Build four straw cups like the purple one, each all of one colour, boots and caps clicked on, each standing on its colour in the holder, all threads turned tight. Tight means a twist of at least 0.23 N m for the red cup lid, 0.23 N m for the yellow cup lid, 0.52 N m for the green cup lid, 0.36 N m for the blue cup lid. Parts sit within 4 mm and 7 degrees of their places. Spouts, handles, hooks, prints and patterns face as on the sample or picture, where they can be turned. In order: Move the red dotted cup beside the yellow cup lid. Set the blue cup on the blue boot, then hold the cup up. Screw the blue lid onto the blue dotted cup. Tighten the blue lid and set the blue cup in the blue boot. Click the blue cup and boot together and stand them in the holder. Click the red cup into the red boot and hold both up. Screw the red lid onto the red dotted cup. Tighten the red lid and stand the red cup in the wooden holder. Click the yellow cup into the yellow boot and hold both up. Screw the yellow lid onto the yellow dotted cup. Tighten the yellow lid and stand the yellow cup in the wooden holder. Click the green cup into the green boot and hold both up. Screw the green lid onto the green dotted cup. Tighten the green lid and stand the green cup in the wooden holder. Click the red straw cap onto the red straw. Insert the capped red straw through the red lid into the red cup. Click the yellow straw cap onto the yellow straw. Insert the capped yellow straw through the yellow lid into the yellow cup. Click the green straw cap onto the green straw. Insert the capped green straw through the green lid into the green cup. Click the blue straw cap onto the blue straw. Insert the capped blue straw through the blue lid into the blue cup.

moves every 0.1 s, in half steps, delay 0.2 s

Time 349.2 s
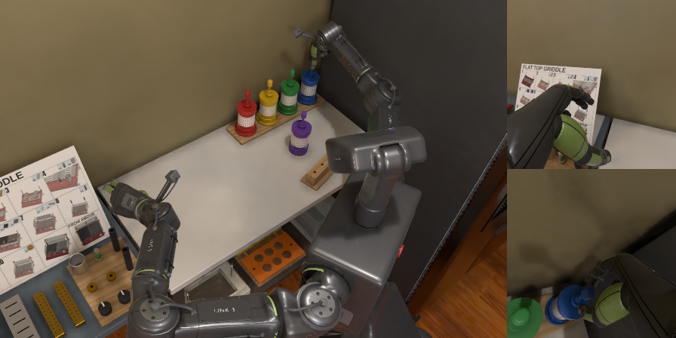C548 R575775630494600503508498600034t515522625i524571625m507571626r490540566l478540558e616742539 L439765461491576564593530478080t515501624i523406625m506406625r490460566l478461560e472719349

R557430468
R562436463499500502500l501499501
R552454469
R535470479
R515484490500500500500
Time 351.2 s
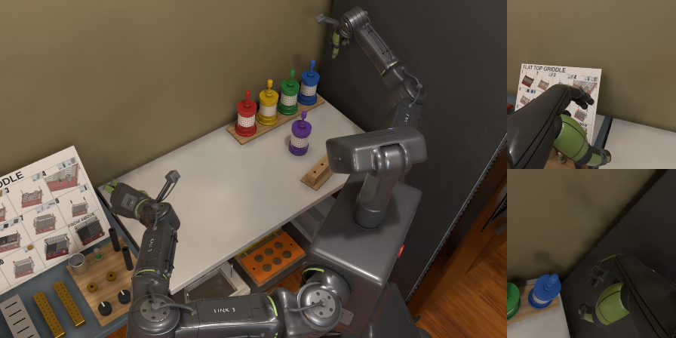C548 R590758622494600503509498600034t515522625i524571625m507571626r490540566l479539560e632734535 L439764461491576564593530478080t515501624i523405625m506406625r490460566l478461560e472719349

done
